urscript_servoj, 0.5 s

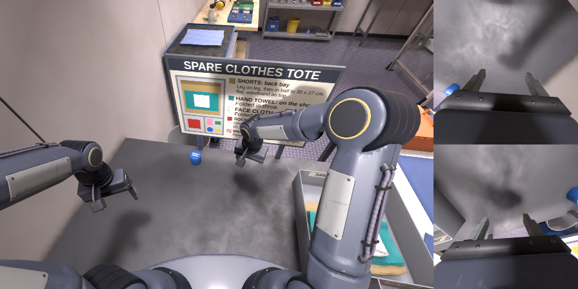R joints -17 40 -4 99 -33 44 62, 500 -127 158, 12 -6 -99, 43 90 0, 76. L joints -21 -1 -32 126 -25 53 24, 307 301 230, 0 0 -100, -34 94 0, 89. Torso joints 574. Base. Head 0 49. Camera 51 1 785, 66 0 -75, 0 -100 0
servoj([-0.2891, 0.7037, -0.0664, 1.7253, -0.5693, 0.7700, 1.0882]) # right
rq_move(79) # right
servoj([-0.3592, -0.0107, -0.5523, 2.2047, -0.4417, 0.9225, 0.4214]) # left
rq_move(50) # left
set_torso([0.574])
set_base([0.000, 0.000, 0.0000])
set_head([0.0006, 0.8502])

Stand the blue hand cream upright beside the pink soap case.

servoj([-0.3816, 0.9594, 0.0319, 1.3969, -0.5730, 0.8997, 1.0666]) # right
servoj([-0.3589, -0.0109, -0.5526, 2.2047, -0.4409, 0.9227, 0.4202]) # left
set_base([0.000, 0.000, 0.0001])
set_head([0.0017, 0.8483])
